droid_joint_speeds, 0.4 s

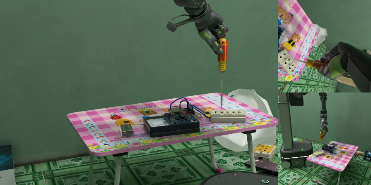R joints 111 25 -11 106 83 42 -55, 276 -415 521, -54 -14 -83, 37 -93 -8, 16, tips 16 36 112, 25 66 113, 2 69 115, -12 46 59, -26 43 54. Torso joints 566. Camera -175 918 766, 47 -85 -26, -88 -47 -5

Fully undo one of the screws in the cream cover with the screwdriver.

[-0.17, 0.53, 0.37, -0.81, 1.22, 0.67, -0.45, 0.99, 0.000, 0.000, 0.000, 0.000, 0.000, 0.000, 0.000, 0.000, 0.000, 0.000, 0.000, 0.000, 0.000, 0.000, 0.000, 0.000]
